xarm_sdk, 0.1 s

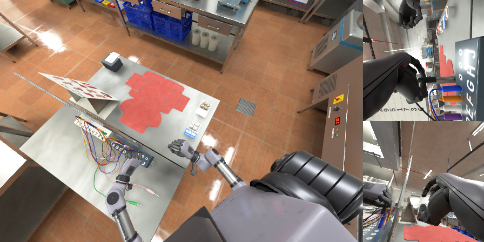R 333 -34 175, 73 63 -28, 44 -10 89, 8, tips 15 30 108, 22 63 109, 5 43 74, -11 40 66, -27 38 60. L 438 147 147, 89 -20 -42, 7 95 -29, 0, tips 14 -35 108, 22 -56 109, 5 -45 62, -12 -43 56, -28 -40 51. Base. Head -34 69. Camera 206 -32 861, 30 -20 -93, -57 -82 0
right.set_servo_cartesian([333.3, -34.3, 174.9, 107.6, -20.5, 124.4])
right.set_gripper_position(71)
right.move_thumb(15.3, 30.2, 108.1)
right.move_index(22.3, 63.0, 109.4)
right.move_middle(5.0, 43.5, 74.3)
right.move_ring(-11.3, 40.0, 66.0)
right.move_little(-27.0, 37.6, 59.6)
left.set_servo_cartesian([438.2, 146.6, 147.0, -144.9, 59.3, -153.2])
left.set_gripper_position(2)
left.move_thumb(14.0, -35.3, 107.6)
left.move_index(21.7, -56.0, 109.2)
left.move_middle(5.0, -45.1, 62.2)
left.move_ring(-11.8, -43.2, 55.6)
left.move_little(-27.8, -40.2, 50.6)
base.move(0.0, 0.0, 0.0)
head.move(-34.4, 68.8)

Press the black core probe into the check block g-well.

right.set_servo_cartesian([333.3, -34.5, 174.8, 107.6, -20.5, 124.5])
right.set_gripper_position(73)
right.move_thumb(15.1, 30.1, 107.7)
right.move_index(22.1, 63.1, 109.5)
right.move_middle(5.0, 43.5, 74.4)
right.move_ring(-11.6, 40.8, 65.6)
right.move_little(-27.5, 38.3, 59.0)
left.set_servo_cartesian([439.0, 146.0, 142.0, -145.1, 59.3, -153.4])
left.set_gripper_position(3)
left.move_thumb(18.7, -45.4, 102.5)
left.move_index(20.7, -46.9, 104.0)
left.move_middle(5.0, -45.9, 61.5)
left.move_ring(-11.8, -44.0, 54.7)
left.move_little(-27.7, -41.0, 49.8)
base.move(0.2, 0.1, 0.0)
